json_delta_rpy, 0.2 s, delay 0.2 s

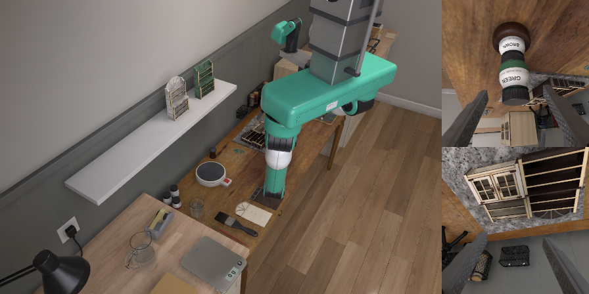R 599 -265 164, 48 -5 -87, 1 100 -5, 80. L 312 -127 111, 50 -52 -69, 72 69 0, 80. Base. Camera -696 928 1395, 63 -43 -65, -56 -83 0

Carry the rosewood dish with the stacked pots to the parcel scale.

{"left": {"position": {"x": -0.6, "y": -0.4, "z": -30.8}, "rotation": {"roll": -1.2, "pitch": -0.8, "yaw": 0.0}}}
